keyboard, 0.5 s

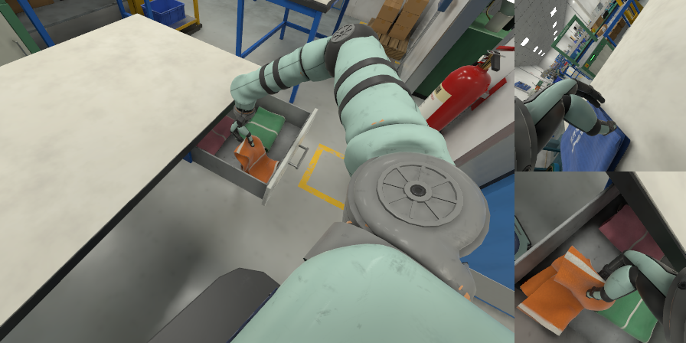R 36 564 489, 54 79 -30, -69 61 38, 7, tips 12 21 106, 18 40 105, 7 41 106. L -525 307 -38, -11 98 13, 67 17 -72, 38, tips 13 -14 104, 18 -64 105, 4 -65 105. Base. Head -43 49. Camera 1308, 10 83 55, 99 -12 0

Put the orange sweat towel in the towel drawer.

R> a12 f8 w6 x7
